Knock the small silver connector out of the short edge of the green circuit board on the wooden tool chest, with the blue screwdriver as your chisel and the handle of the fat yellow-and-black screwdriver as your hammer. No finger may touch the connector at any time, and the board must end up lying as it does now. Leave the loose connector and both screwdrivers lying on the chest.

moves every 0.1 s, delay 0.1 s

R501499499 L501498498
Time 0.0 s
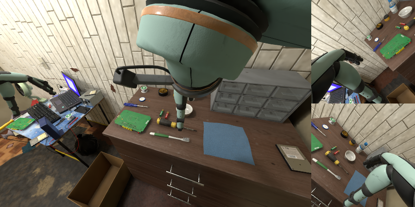C541 R512549297500600500536500593080t513490603i518589604m503590605e573493247 L405548317500600500464500407081t513510603i518411604m503410605e364551250

R500499498500500501500
R497501497499501503500
R493504497497503507500e500503503
R488507495495505513500e501504504 L500498499
R483508493493507518500e503507506
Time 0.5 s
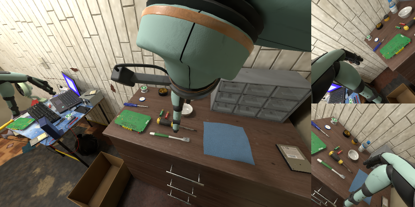C541 R509550296492600497539506592080t513490603i518589604m503590605e573493248 L405548317500600500464500407081t513510603i518411604m503410605e364551250

R477509491490510523500e504509508
R471509490486514528500e505511510
R467506488482518533500e506513511
R463501487478523537500e508516512
R461495488473528539500e508518513
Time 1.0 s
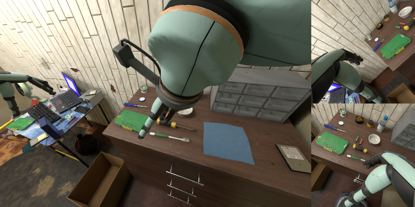C541 R492555291441579483547550573080t513490603i518589604m503590605e575498252 L405548317500600500464500407081t513510603i518411604m503410605e364551250

R461487491466532541500e509520513
R463479497460536543500e509522513
R469473506453539543500e510524513
R476469515446541543500e510525513
R485468525440543543500e509527513
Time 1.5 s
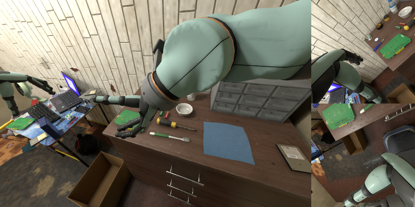C541 R470543292401506512505599489080t513490603i518589604m503590605e579508259 L405548317500600500464500407081t513510603i518411604m503410605e364551250

R496471535435542542500e510529512
R507478543431540542500
R517488549429539543500
R525499551429538544500
R531511549430536544500e508531508
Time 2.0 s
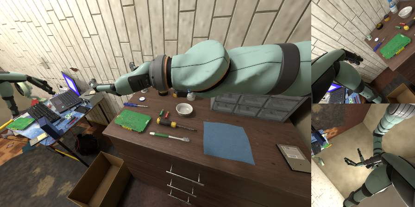C541 R474532318445507583417501444080t513490603i518589604m503590605e584521264 L405548317500600500464500407081t513510603i518411604m503410605e364551250

R535523545433535543500e507529506
R538532538437535542500e507529505
R538540530442534540500e506528504
R537544523447534536500e505525503
R535545515452533532500e504522502
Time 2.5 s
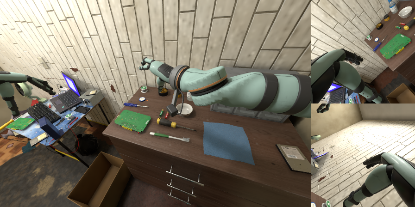C541 R494551339464570562452429552080t513490603i518589604m503590605e588536267 L405548317500600500464500407081t513510603i518411604m503410605e364551250

R531544507459531528500e503520501
R528541501464529523500e503518500
R524536496469527518500
R520531494474523514500
R515525494480518511500
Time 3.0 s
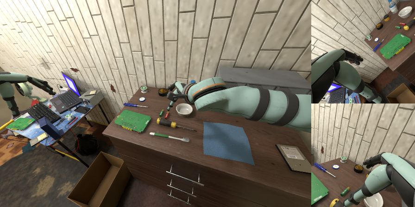C541 R509574340451582529520478595080t513490603i518589604m503590605e590547267 L405548317500600500464500407081t513510603i518411604m503410605e364551250

R512519494485514507500e499510501
R508511495490510504500
R504504496495505502500
hold
hold
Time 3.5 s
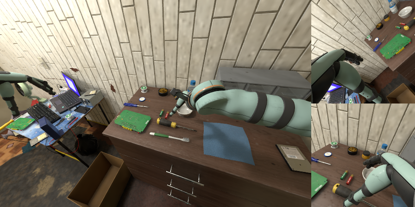C541 R513582338447582522540501592080t513490603i518589604m503590605e591551266 L405548317500600500464500407081t513510603i518411604m503410605e364551250

R500499499
hold
R501501499 L501500499
R501507499e500521503 L501507500e501503498
R501517500e501539507 L502516500e502509497
R501525501499500501500e502546509 L502522501499500500500e503515497
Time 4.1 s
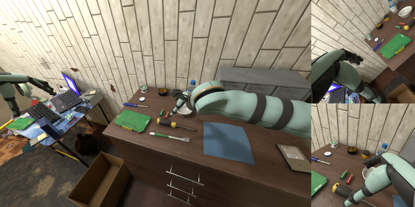C541 R513583337448582522539500592080t513490603i518589604m503590605e591553267 L405549317500600500464500407081t513510603i518411604m503410605e364551249

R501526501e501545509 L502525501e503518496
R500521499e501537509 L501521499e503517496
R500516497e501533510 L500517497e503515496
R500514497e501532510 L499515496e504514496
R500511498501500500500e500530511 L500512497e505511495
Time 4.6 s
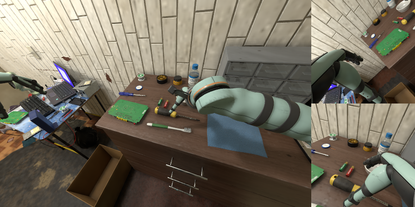C545 R509581329447582521539502592080t513490603i518589604m503590605e588559263 L401546308500600499464499407081t513510603i518411604m503410605e362544235

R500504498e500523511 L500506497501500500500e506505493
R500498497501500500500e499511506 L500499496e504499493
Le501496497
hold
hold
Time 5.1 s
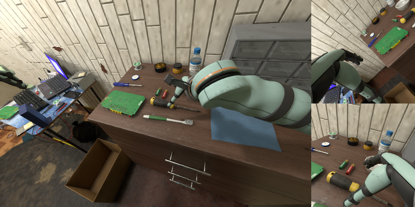C547 R506572322447582522538500592080t513490603i518589604m503590605e586558261 L398539300500600500465500406081t513510603i518411604m503410605e361536224

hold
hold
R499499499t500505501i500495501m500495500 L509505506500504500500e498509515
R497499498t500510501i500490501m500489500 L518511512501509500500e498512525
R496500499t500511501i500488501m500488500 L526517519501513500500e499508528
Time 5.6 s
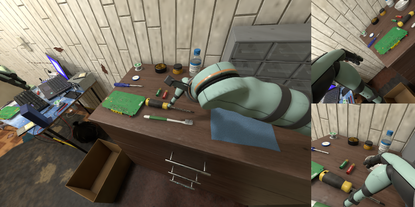C547 R506573323447582522538500592080t513490604i518588605m503589605e586558262 L400540302500600500463500407081t513510603i518411604m503410605e361537228

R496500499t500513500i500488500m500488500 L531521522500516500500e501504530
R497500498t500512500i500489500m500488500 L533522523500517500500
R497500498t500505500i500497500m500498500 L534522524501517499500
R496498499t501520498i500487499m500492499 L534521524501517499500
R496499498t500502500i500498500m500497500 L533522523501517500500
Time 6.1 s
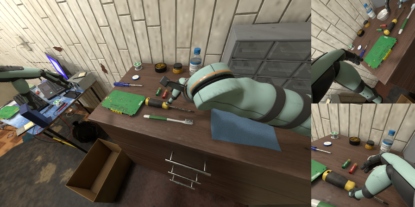C547 R504573322447582522538500592051t513508605i518571606m504572605e585558263 L416552314500600500438500422081t513510603i518411604m503410605e362539243

R496499498500501499500t501515498i500490499m500493499 L533523523501517500500
R496499498t499494500i500504500m500500501 L533522524501517499500
R496499498i500503500m500501500 L533522524501517499500
R497499498 L533523524501517499500
R497499499 L533522524501517499500
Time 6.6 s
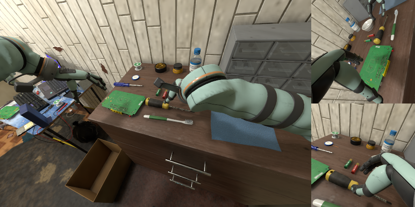C547 R501574322448582522539500592040t513514604i518567605m504568605e582557264 L435565327501600500416500446081t513510603i518411604m503410605e369533260

R496499499 L532521523502516499500
R496499498 L527518520502514499500
R497499498 L521514515501511499500
R498499498 L512507507501506500500
L504501501
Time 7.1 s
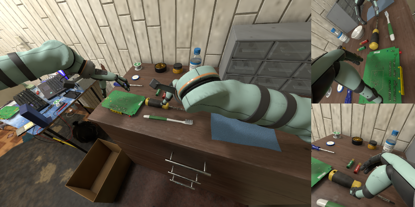C548 R499574322448582522539500592045t512511604i518568605m504569605e580557264 L450576339502600500404502472081t513510603i518411604m503410605e383524276

hold
hold
hold
hold
R501498498 L501497498
R501497498 L501496498
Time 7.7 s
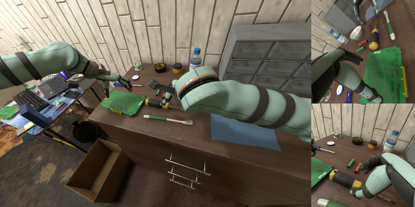C547 R499574322448582522539500592045t512511604i518568605m504569605e580558265 L451577340502600501404502474081t513510603i518411604m503410605e384523277

R501497498
hold
hold
R500506503 L500508497
R498513507 L499518496
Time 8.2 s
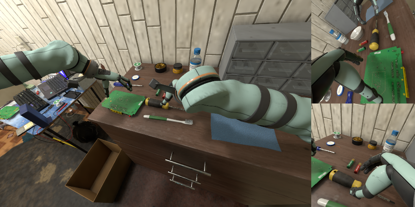C547 R499574322448582522539500592045t512511604i518568605m504569605e580557265 L451577340502600501404502474081t513510603i518411604m503410605e384523277

R498516509500501501500 L499520498
R498516508 L500518498
R499516505 L501512498
R500516501 L501506498
R500509499 L500502498
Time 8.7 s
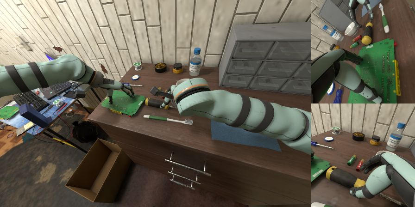C548 R498584326447582522540501592045t512511604i518568605m504569605e578563264 L451587339502600501404502474081t513510603i518411604m503410605e384524278

R501502499
hold
hold
L501501499
L501502499
L500502498
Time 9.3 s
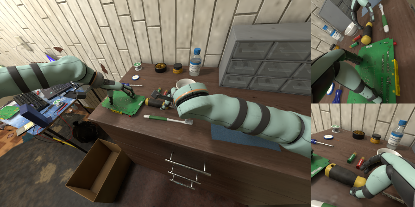C547 R498586327447582523540500592045t512511604i518568605m504569605e578566264 L451587339502600501404502474081t513511603i518411604m503411605e384524279

hold
hold
R500502499
R500505500501499500500
R500507500 Lm501500501
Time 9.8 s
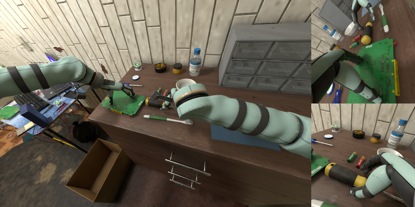C547 R498587327447582523539500592045t512511604i518568605m504569605e578566264 L451587339502600501404503473081t512511603i518411604m503410605e384525279

R501506500500499500500
R501503500
hold
Lt501499500
Rt500503500i500497500m500498500
Rt500506500i500495500m500495500
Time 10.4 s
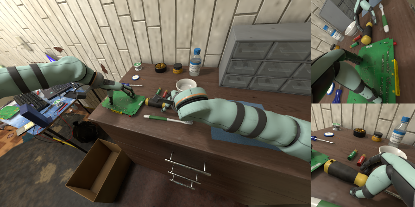C547 R498589327447582522538500592045t512511604i518568605m504569605e578568263 L451587339503600501404503473081t513511603i518411604m503410605e384525279

Ri500495500
Rt500505500i500495500m500495500
Rt500504500i500495500m500495500
Ri500495500m500496500
Rt500503500i500495500m500496500
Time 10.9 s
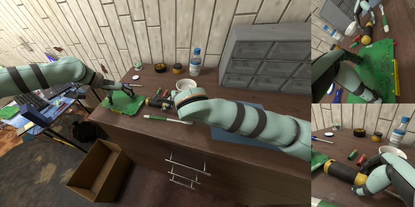C547 R498589327447582522538500592032t512517604i518561605m504563605e578568263 L451587339503600501404503473081t513511603i518411604m504410605e384525279

Rt500503500i500495500m500496500 Lm500501501
Rt500503500i500495500m500496500
Rt500503500i500495500m500496500
Rt500501500i500499500m500496500 L500502499499500501500
R500499499t500499500m500496500 Lt501498500
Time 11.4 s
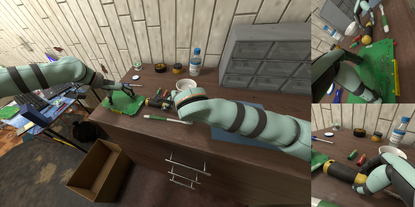C547 R498589327447582522538500592023t513520604i518555606m504557605e578568263 L451587339503600501404503473081t513511603i518411604m503410605e384525279

Rt500501500i500498499m499500500
Rt501507499i500494499m500499500 Lt501497500
Rt501514497i500491498m500498499 Lt501497500
Rt501513497 Lt501496501
Ri499491498m500496499
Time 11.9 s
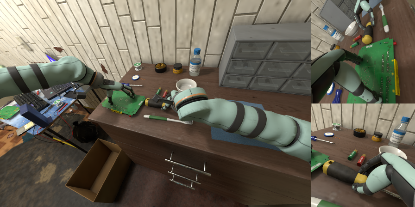C547 R498589327447582522538500592021t513521604i518554606m503555605e578568264 L451587339503600501404503473081t513509603i518411604m504410605e384525279

Rt501512497i499491497
hold
Rt501513497 Lt500497500
Ri500491497
Rm500496498
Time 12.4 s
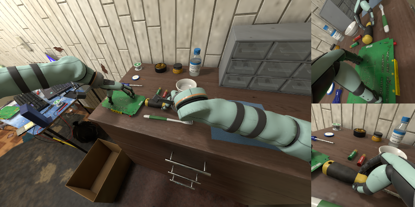C547 R498589327447582522538500592020t513521604i518553605m503555605e578568264 L451587339503600501404503473081t514509603i518411604m504410605e384525279

Rt501514496
hold
Rt501515496i499490497
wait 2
Rt502516496m500495499 Lt499498500m500502500
hold
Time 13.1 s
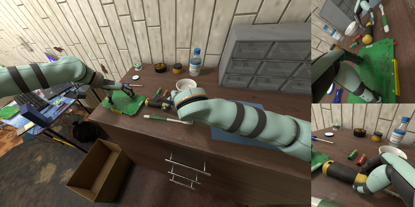C547 R498589327447582522538500592020t512521604i518553605m503555605e578568264 L451587339502600501404503473081t514507603i518411604m504410605e384525279

Ri499489497
Rm500495498
Rt501517495i500488496 Lm500502501
hold
hold
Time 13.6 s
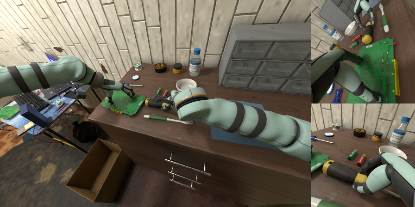C547 R498589327447582522538500592020t513521604i518553606m503554605e578568264 L451587339502600501404502473081t513507602i518411604m504410605e385524279

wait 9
Lm500503502
hold
hold
hold
hold
Lm500502500
hold
hold
hold
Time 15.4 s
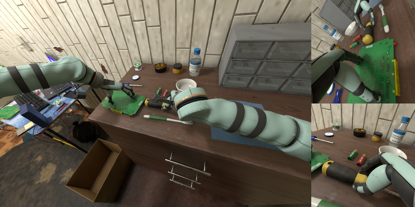C547 R498589327447582522538500592019t512521604i518553606m503554605e578568264 L451587339502600501404503473081t513507602i518411604m504410605e384525279

L500502498
R501498499
R501493499 L500502499500495500500
R501486499 L500502499500490500500
R502478496 L500503499499486501500
R504472493 L501503499499483501500t503499501
R506471491e507481500 L500503499500482500500m498503501
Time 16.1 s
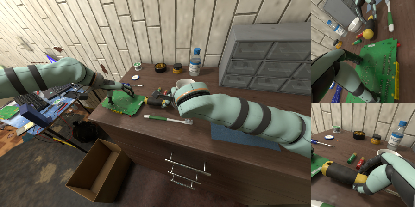C547 R498584326447582522538500592020t512521604i518553606m503555605e579565264 L451587339502600501408502461081t511506602i518411604m505410605e383525278

R507475492t503517495 L499503499500482500500t504500501m497503501
R504485495 L500503498499482501500
L500503498499482501500
L499503500500481500500t504498500
L499503500499481500500m498503501
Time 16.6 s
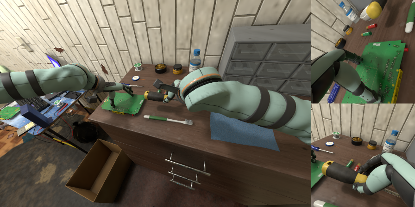C547 R500575324447582522538500592020t512521604i518553606m503555605e581559265 L452588340502600502425502434081t513508603i518411604m504410605e381525276

R500498499 L500503499499481501500m498503501
L500503498500481501500e503499504
L499503499500482500500
L499503499499481500500
L499503499499481500500
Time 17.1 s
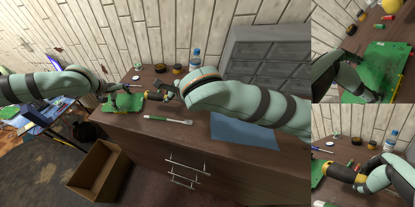C547 R500575324447582522538500592020t512521604i518553606m503555605e581559265 L451588340501600502452503413081t513507603i518411604m503410605e381525276

L499503500500481500500
L500503500500481501500
L500503499500481501500
L500502499500482500500
L500502499500482500500m500502501
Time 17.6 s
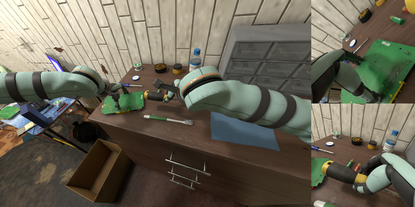C547 R500575324447582522538500592020t512521604i518553606m503555605e581559264 L451588340500600502484502401081t512507602i518411604m502411605e386521279

L500502499500484500500e513496510
L500502499501488500500
Lm500502500
hold
L500502499500499501500
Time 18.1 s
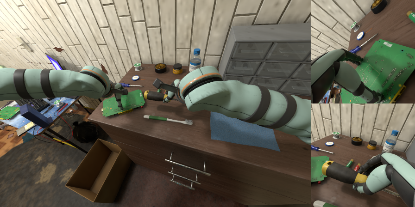C547 R500575324447582522538500592020t512521604i518553606m503555605e581559264 L451588340501600502507502400081t513507603i518411604m503411606e390519282

Lm499501500
L500502499
hold
Lm500501500
Rt504517495i498489496
Lm500500501
hold
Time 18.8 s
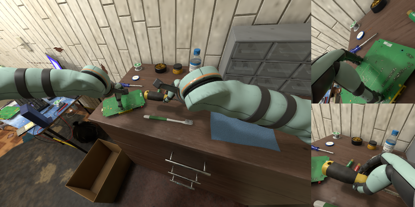C547 R500575324447582522538500592020t512521604i518553606m503554605e581559264 L451588340500600502507502400081t513507603i518411604m503411605e390519282

L500502499501499500500
hold
hold
Rt501517495m501495498
hold
